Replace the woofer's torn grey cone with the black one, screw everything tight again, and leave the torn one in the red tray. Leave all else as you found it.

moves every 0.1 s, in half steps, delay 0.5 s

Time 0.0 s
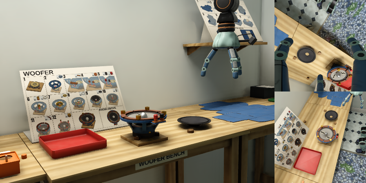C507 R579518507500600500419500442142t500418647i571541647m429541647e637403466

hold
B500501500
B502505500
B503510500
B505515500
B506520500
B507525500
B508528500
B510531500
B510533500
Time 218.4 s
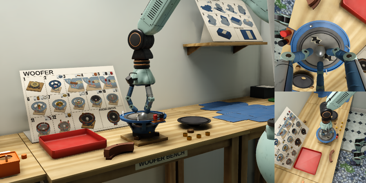C507 R502550504500600500449500586039t500471646i523513646m477513646e554425467

hold
Rt500505500i496497500m504498500
hold
Ri496497500
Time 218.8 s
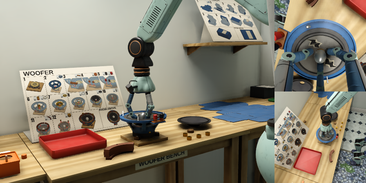C507 R502555504500600500449500586041t500471646i525514647m475514646e551428469

Rt500505500i495498500m504498500
Rt500505500i495498500m504498500
Ri495498500m504498500
Rt500501500i499499500m501499500
Rt500505498i494496497m506496497
Rt500509496i489494494m511493494
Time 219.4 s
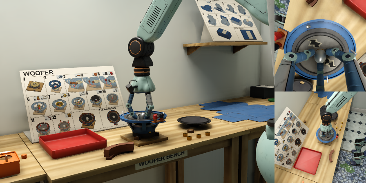C507 R502555504500600500449500586033t500476646i521512647m479513646e551428469

Rt500512494i486492492m515491492
R500500500500478500500t500511495m514492493
R500500500500438500500
R500500500500410500500i488492494
R500500500500402500500i490489494m516496494
R500498500500402500500i492486494m517500494
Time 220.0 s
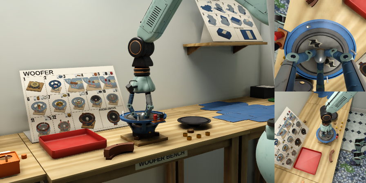C507 R502555504500600500449500586026t500479647i517510646m481511646e551428469

R499498498500402500500i494482494m518505495
R497498499502400499500
R499498498502400499500i493482493m518505494
R500500496500398500500i490485493m514502495
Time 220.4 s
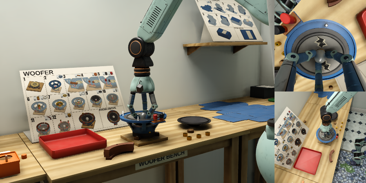C507 R502556504500600500414500552025t500480646i514515646m479505646e551428469

R501500494499400498500
R502500496501402497500m508495496
R502500496500400500500
R503500498500402500500m507493496
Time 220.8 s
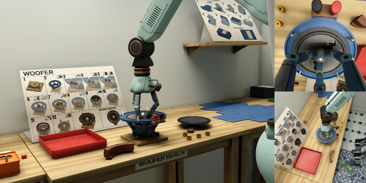C507 R502555505500600500402500480025t500479646i518512647m482509646e551428469

R503500498501402497500
R502500499501400497500
R503500501500402500500
R503500501500402500500t500512495i489486493m506494497
